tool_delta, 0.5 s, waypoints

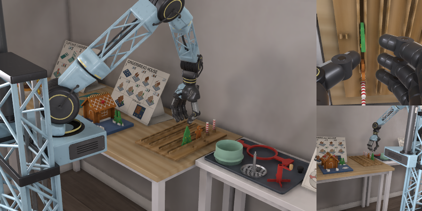R 134 757 1850, -6 100 7, -69 -9 72, 25, tips 0 -25 176, 30 22 178, 0 23 178, -30 22 178. Camera 908, 0 35 94, 100 -1 0

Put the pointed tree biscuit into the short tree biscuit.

R498492498500501497501t500500500i500500500m500501500r500500500
